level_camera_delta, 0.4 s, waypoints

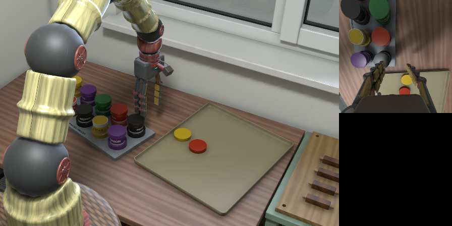R -45 1003 1367, -1 100 -2, 65 2 76, 68. Base. Camera 1117, 1 60 80, 100 -2 0

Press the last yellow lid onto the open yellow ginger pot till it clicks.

R600538474501500500500 B500500500
